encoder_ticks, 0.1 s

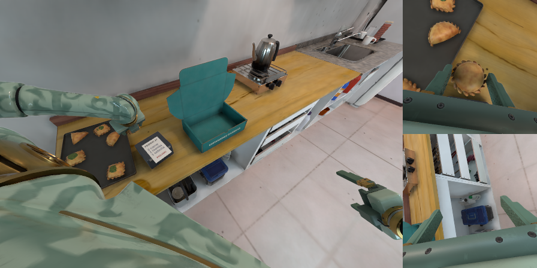R joints 12 74 -31 126 45 -50 -67, 453 -318 107, 71 19 -68, -38 -70 -61, 110. L joints 10 94 -33 130 74 -97 -28, 322 501 108, 19 49 -85, 95 -31 4, 65. Torso joints 418. Base. Head 28 50. Camera 109 36 551, 57 30 -77, 47 -88 0
2181,2886,1691,3487,2557,1481,1283,110,2161,3113,1670,3528,2893,946,1732,65,418,0,0,2048,2367,2616

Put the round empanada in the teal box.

2181,2886,1691,3486,2557,1482,1282,110,2205,2980,1712,3572,2923,767,1748,63,418,0,0,2048,2366,2616
